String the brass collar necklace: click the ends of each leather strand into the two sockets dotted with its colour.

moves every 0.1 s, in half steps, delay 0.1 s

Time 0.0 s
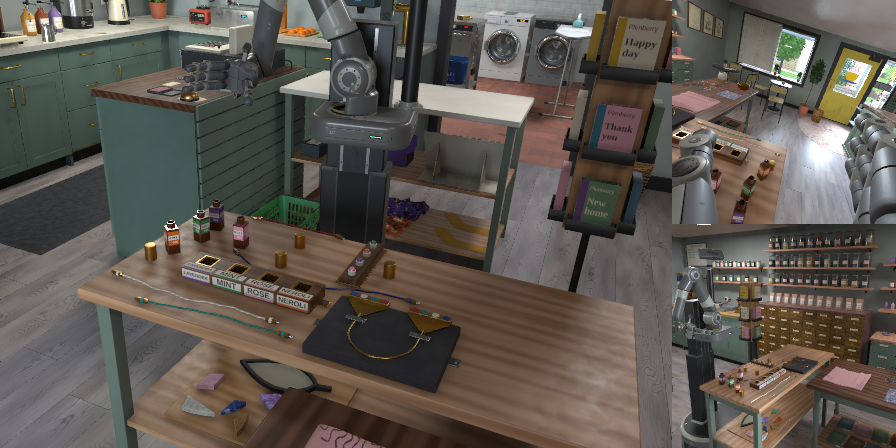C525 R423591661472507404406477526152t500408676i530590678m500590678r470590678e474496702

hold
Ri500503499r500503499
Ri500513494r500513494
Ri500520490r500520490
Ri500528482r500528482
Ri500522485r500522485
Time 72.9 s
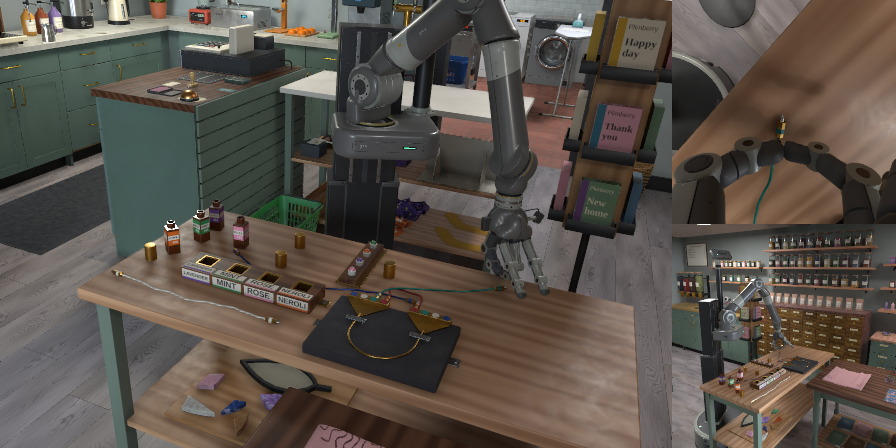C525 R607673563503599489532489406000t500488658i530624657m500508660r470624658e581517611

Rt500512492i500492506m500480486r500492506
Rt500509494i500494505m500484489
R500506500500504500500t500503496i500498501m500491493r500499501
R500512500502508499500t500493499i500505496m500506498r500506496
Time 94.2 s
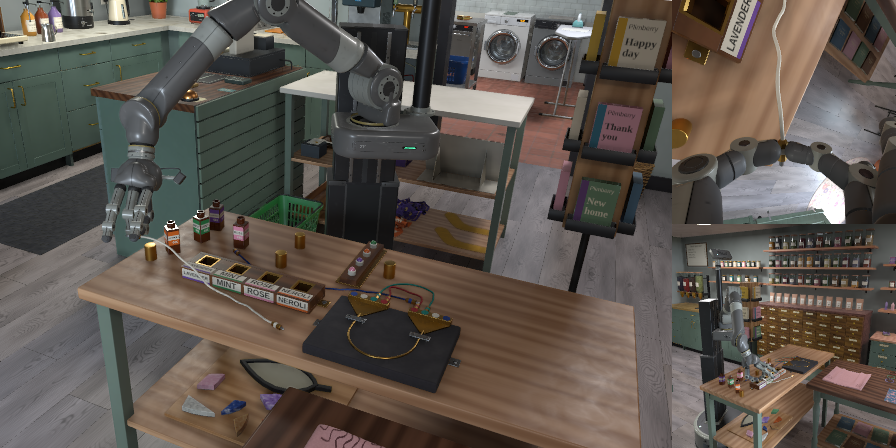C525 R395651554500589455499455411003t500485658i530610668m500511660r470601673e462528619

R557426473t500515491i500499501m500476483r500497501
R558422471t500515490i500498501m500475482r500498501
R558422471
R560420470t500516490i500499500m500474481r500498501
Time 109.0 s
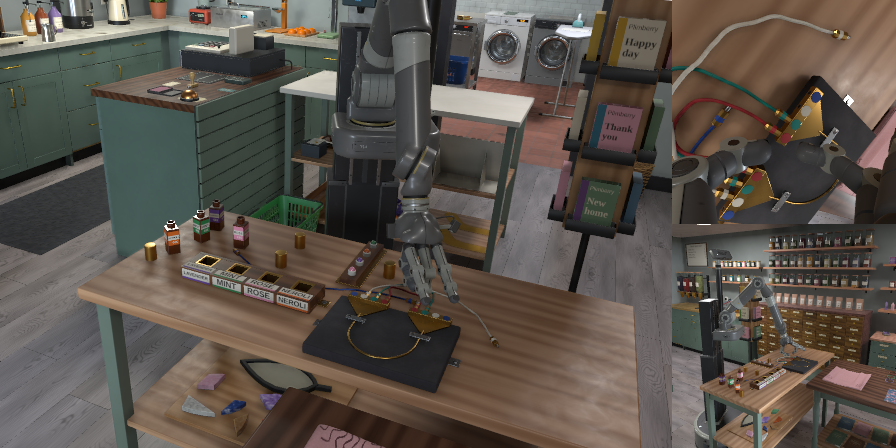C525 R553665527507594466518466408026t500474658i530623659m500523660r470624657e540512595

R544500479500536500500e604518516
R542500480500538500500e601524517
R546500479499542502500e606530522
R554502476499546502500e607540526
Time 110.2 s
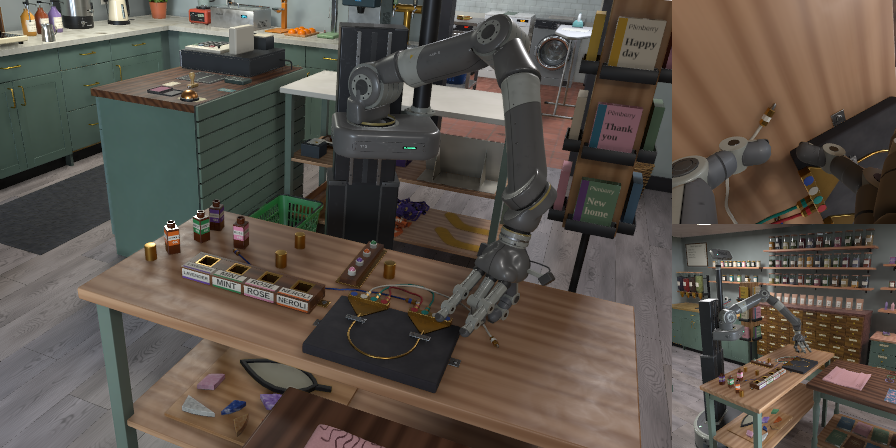C525 R588672510480597485424475440026t500474658i530623659m500523660r470624657e595545599

R511506495503512495500
hold
hold
R500500500
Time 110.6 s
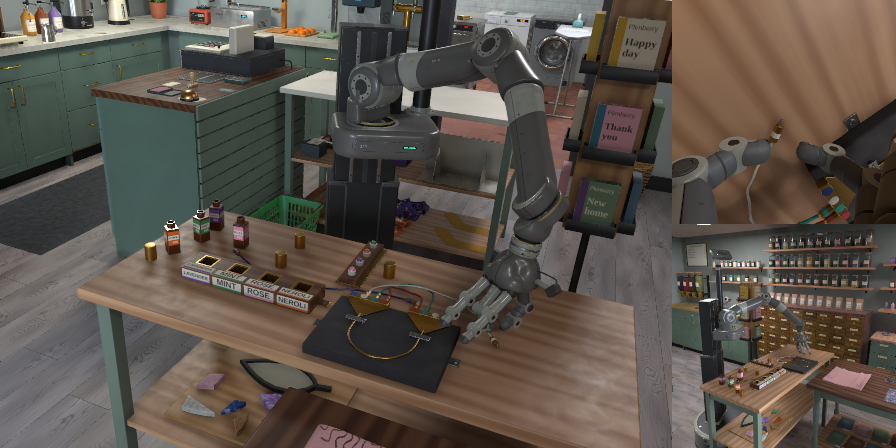C525 R591674509482598490417479449026t500474658i530623659m500523660r470624657e595550597

hold
R502510501498494501500
R503522503498486501500
R504532505500488500500
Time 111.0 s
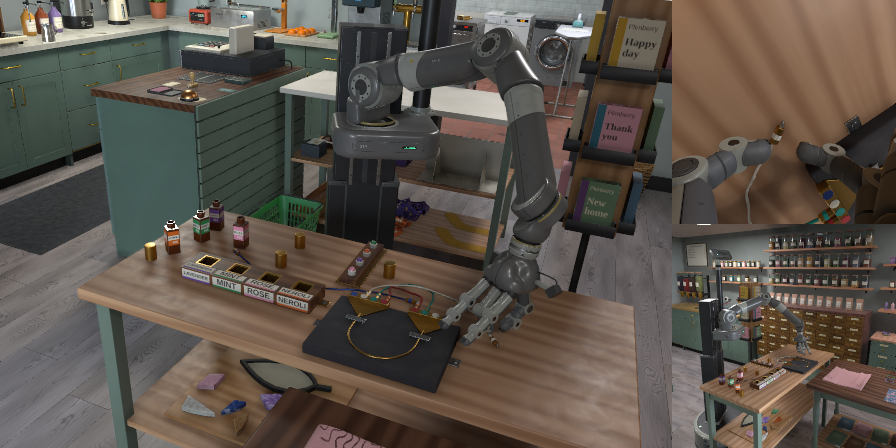C525 R592676509483598488418479446026t500474658i530623659m500523660r470624657e595550597

R501534502
R498526501
R500516500
R500508500
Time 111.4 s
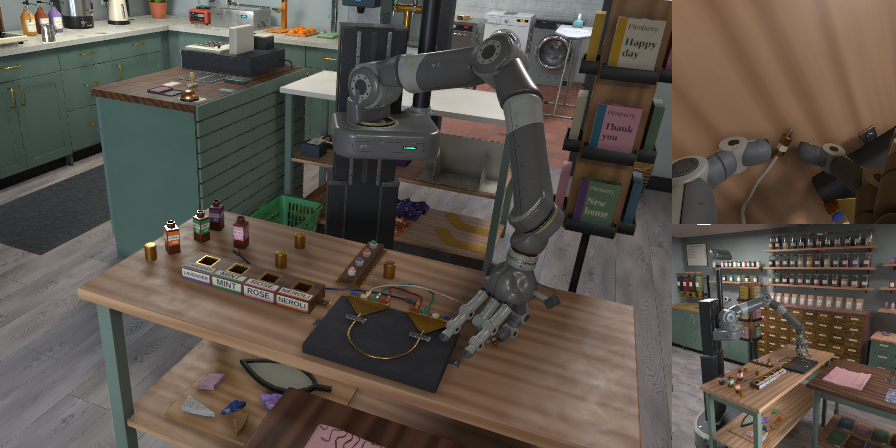C525 R592682509483598488420479443025t500475658i530623659m500523660r470624657e595553595

hold
hold
Rt500505501i500502498m500495500
hold
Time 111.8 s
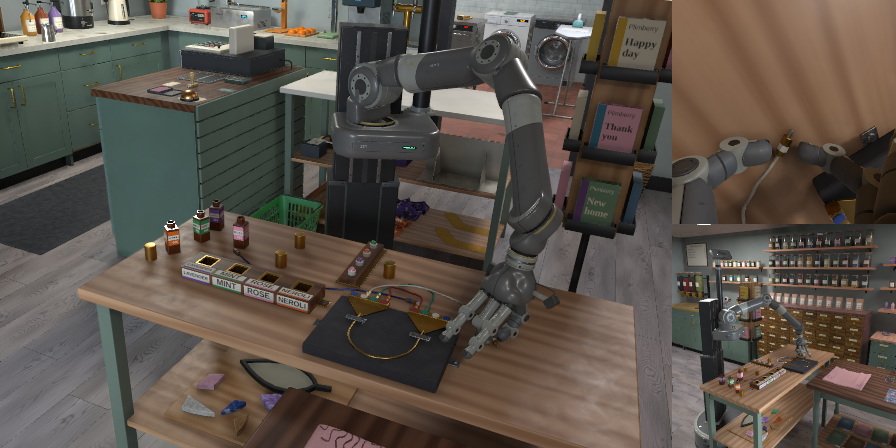C525 R592682509484598488420480443025t500475657i530623659m500523660r470624657e595553595

Rm500495500
Rt500504500m500495500
Rm500495500
Rt500503500m500495500
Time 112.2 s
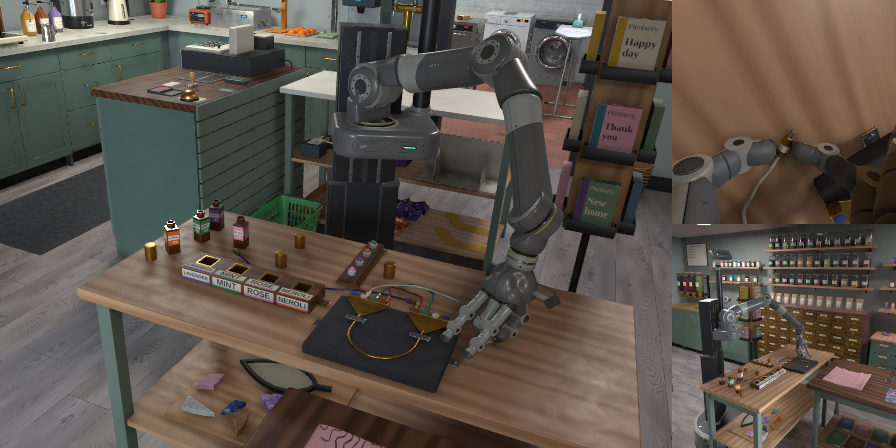C525 R592682509484598488420480443014t500479658i530622660m500517660r470624657e595553595

Rt500504500m500495500
Rt500504500m500495500
Rt500504500m500495500
Rt500501499m500497498
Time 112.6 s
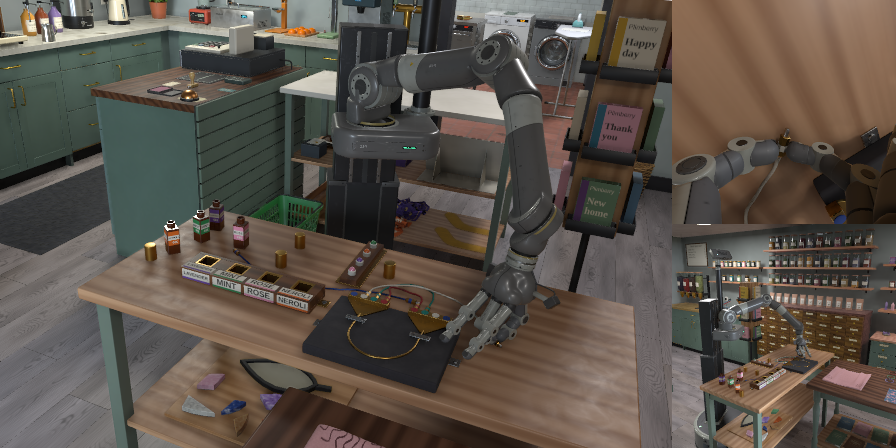C525 R592682509484598488420480443006t500483658i530622660m500512660r470624657e595554595

Rt500506496i500499500m500488492r500497503
Rt500512492i500496503m500479485r500493506
R500500500t500515491i500493506m500477484r500493506
R500492500i500494505r500492506
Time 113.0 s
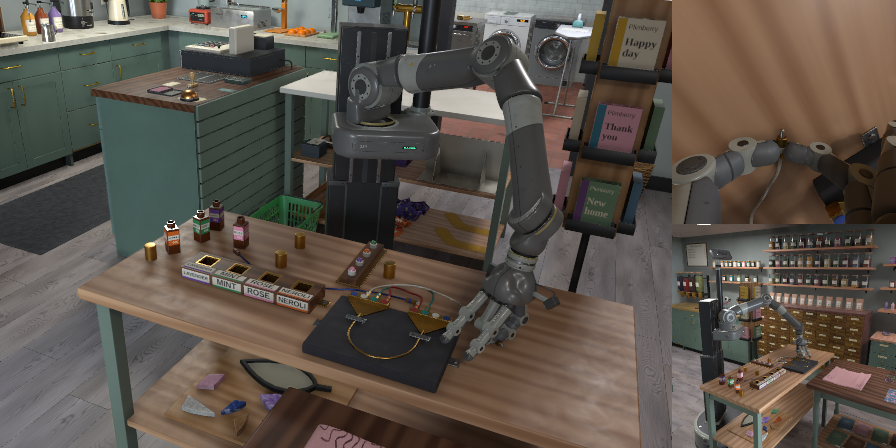C525 R592682509483598488420479443003t500483657i530616664m500510659r470620661e595554595

R500482500t500516491i500495503m500476484r500492506
R500474500i500496503r500492506
R501468502i500497502r500492505
R500462500r500492505
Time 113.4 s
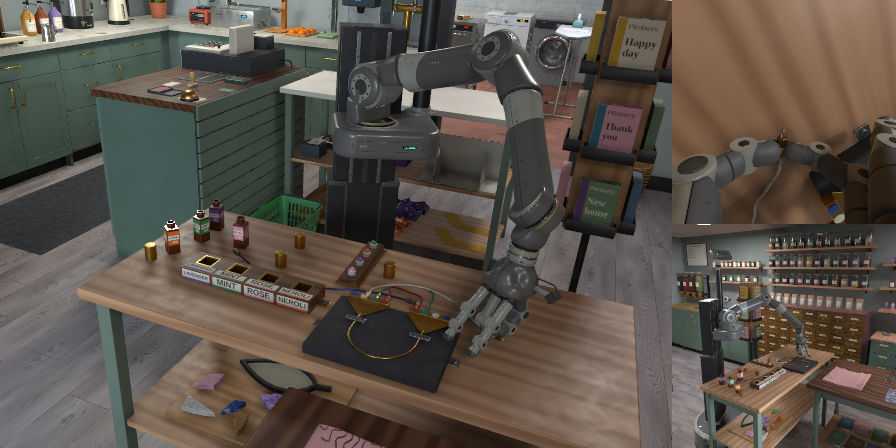C525 R592678509483598488420479443002t500484657i530607671m500510660r470611668e595552596

R498466501
R498482501m500475482r500493504
Ri500499501
hold
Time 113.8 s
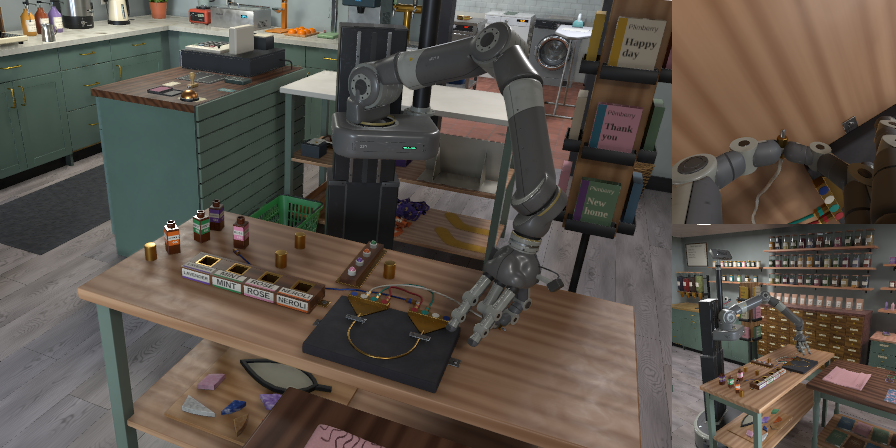C525 R592672509483598487420479443002t500484657i530608670m500510660r470604672e594547598

Rr500497501
hold
Ri500501499r500497501
Rr500496502
R495498504499504502500
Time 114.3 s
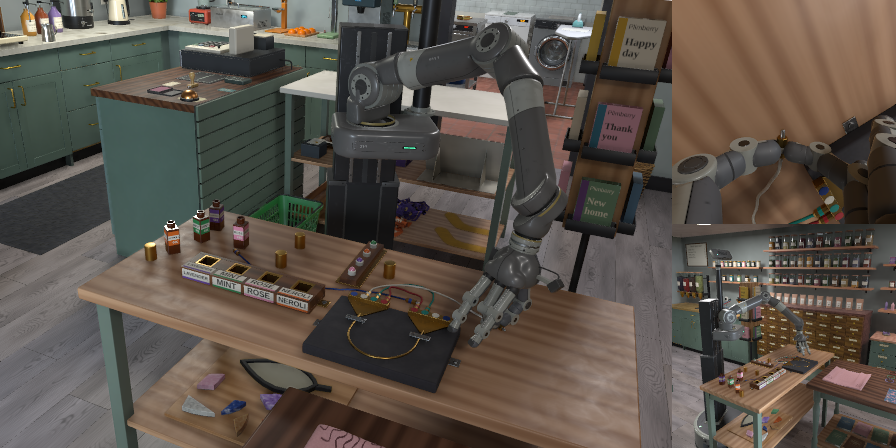C525 R592673509483598488420479443002t500484657i530606672m500510660r470598675e594547597

R490496507497510505500
R482496516496522507500
R472494525494532510500
R467492530494540514500
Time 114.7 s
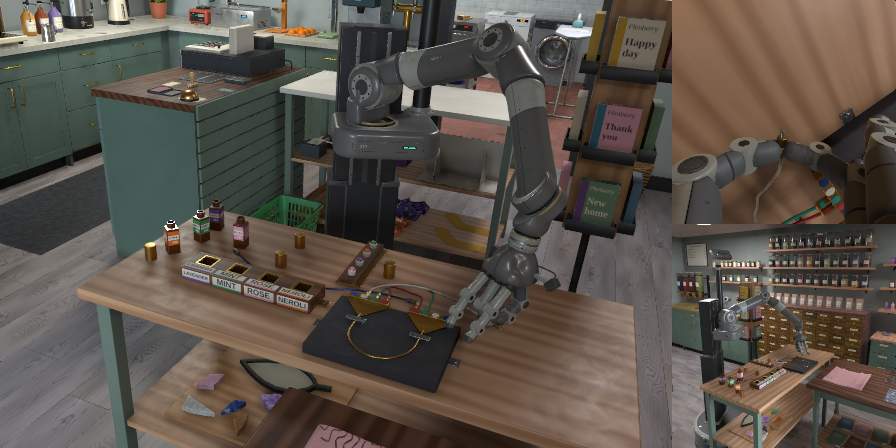C525 R590672510480597487418476448002t500484657i530603674m500510660r470595676e597548600

R466492533495544518500
R466496533495544520500
R466496533497546520500
R466494533499546519500
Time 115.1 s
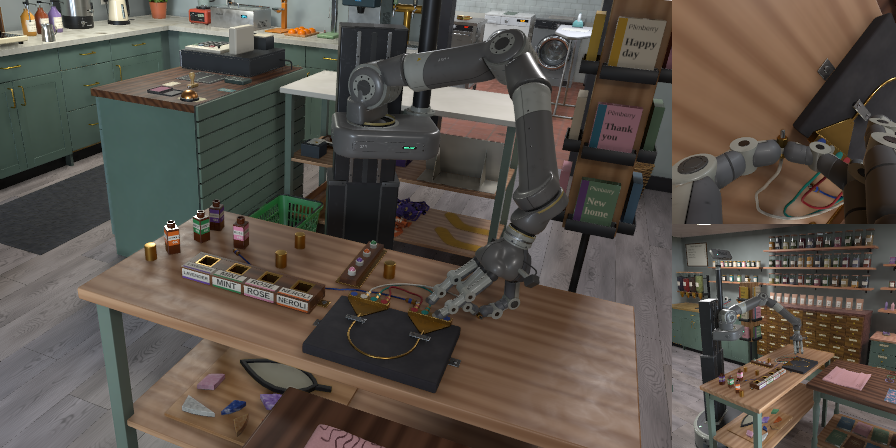C525 R582670518464593492409463481002t500484657i530603674m500510660r470595677e604553606

R465494531501546518500
R465496531502546516500
R465498529502544514500
R465504522503536510500
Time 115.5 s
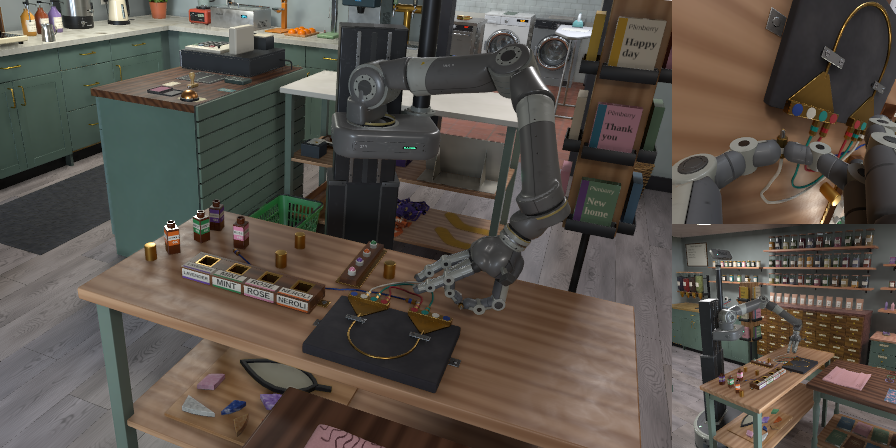C525 R574669525452588507413452513002t500484657i530603674m500510660r470595677e607560607

R468512513502528506500
R474522505503516503500
R480528497
R486524496
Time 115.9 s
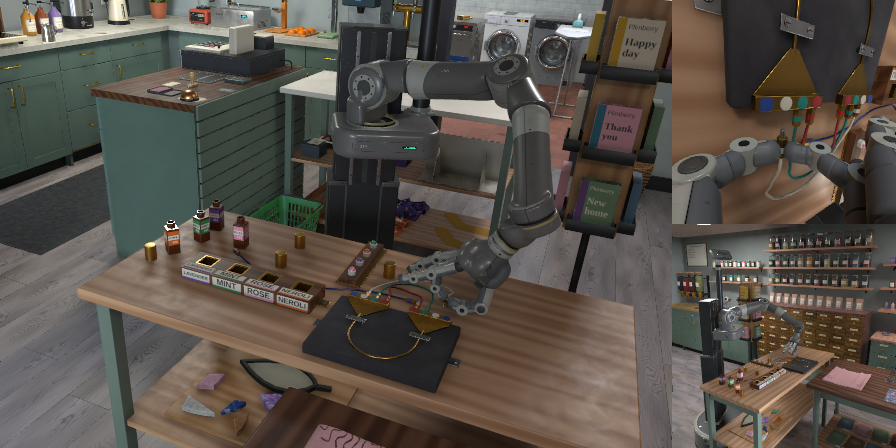C525 R568671529450585518421447530002t500484657i530603674m500510660r470595677e606566602

R491514496
R495506497
hold
hold
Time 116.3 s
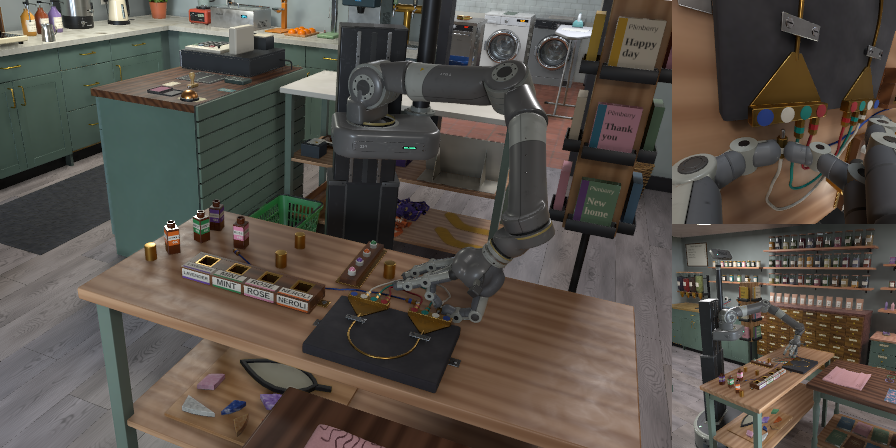C525 R565675528450585519421447530002t500484657i530603674m500510660r470595677e604568600

hold
hold
R498500499
R497502497498502499500
R496502493
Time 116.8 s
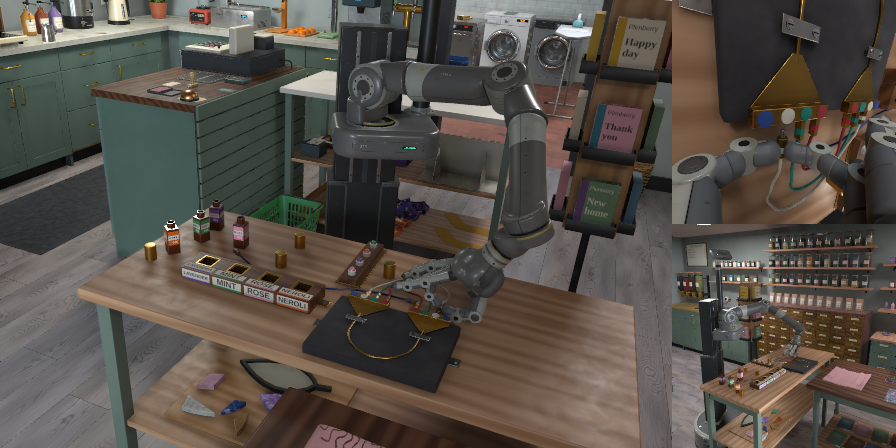C525 R565675528450585519421447530002t500484657i530603674m500510660r470595677e604568600

R495500491500500500500
R495500491
R495500491
R495500491
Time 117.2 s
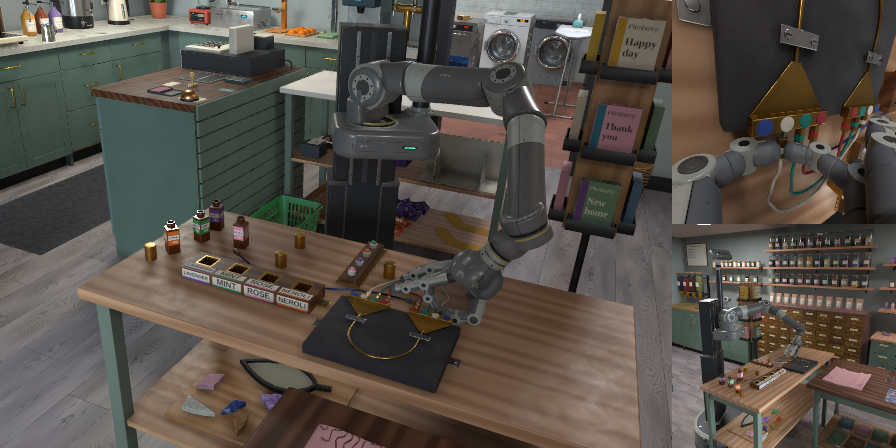C525 R564676526451585519421447531002t500484657i530603674m500510660r470595677e603569599

R495500491
R495500491
R495500489
R494500487
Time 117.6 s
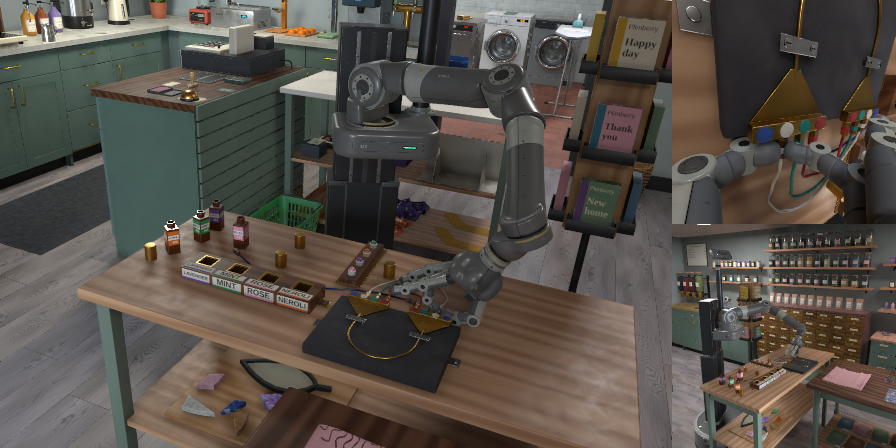C525 R563676524451585519421447531002t500484657i530603674m500510660r470595677e602570598

R494500487
R494498485
R491498482
R491500482
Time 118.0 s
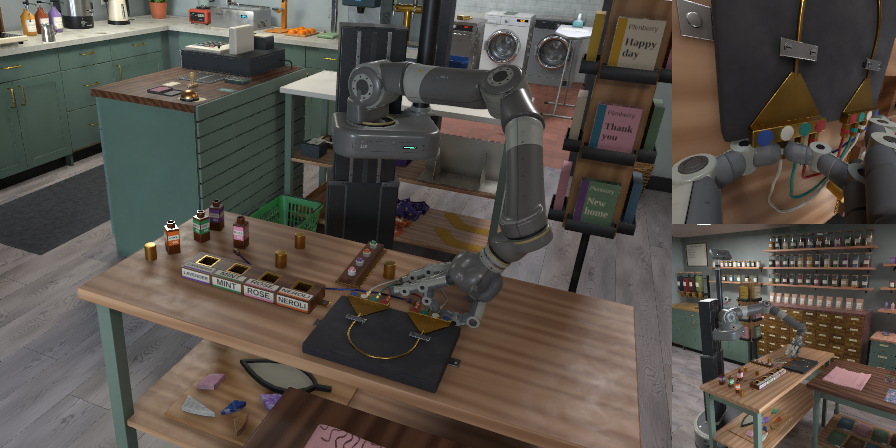C525 R563676524451585519421447531002t500485657i530603674m500510660r470595677e602570597

R499502498500500500500
R499500498
hold
R497500497
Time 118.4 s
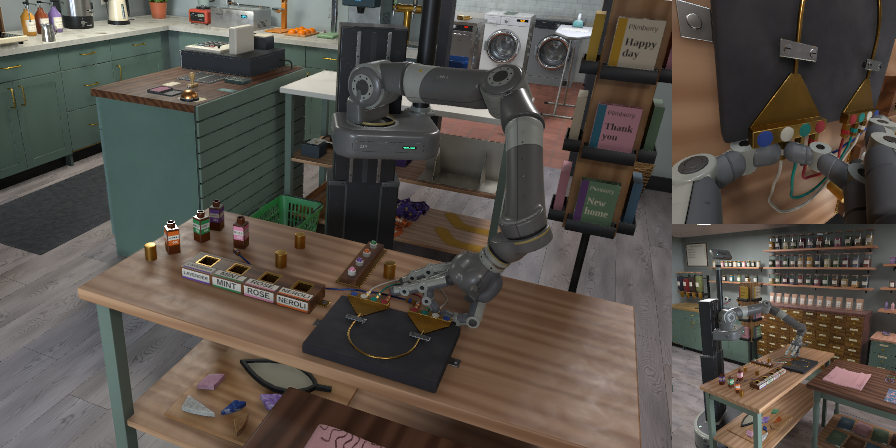C525 R563676523451585519421447531002t500485657i530603674m500510660r470595677e602570597

hold
R499500496
hold
R498500499
R501500502
hold
